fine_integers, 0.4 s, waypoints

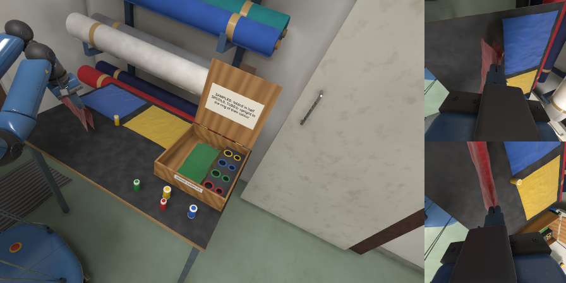R 525 111 183, 33 -4 -94, 94 -10 33, 2. L 547 308 182, 32 -4 -95, 94 -11 33, 2. Base. Camera 214 -658 753, 67 32 -67, 59 -78 22
52525,11075,18282,21350,19214,3244,219,54736,30849,18223,21454,19098,3146,212,0,0,0

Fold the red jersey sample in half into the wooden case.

53501,10278,20458,22734,15716,3395,0,60576,28838,20410,22809,15622,3372,0,-14,13,2
